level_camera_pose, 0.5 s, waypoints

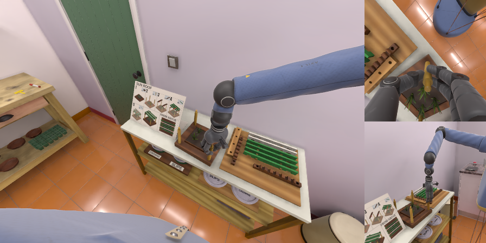R 158 613 406, 2 100 5, -96 4 -27, 4, tips 0 -12 175, 15 12 177, -15 16 177. Base. Camera 746, 0 70 71, 100 0 0
R540653352502600505404504473004t500500500i500500500m500500500 B500500500

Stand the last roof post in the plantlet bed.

R540653351503600505404504473012t500495500i500505500m500505500
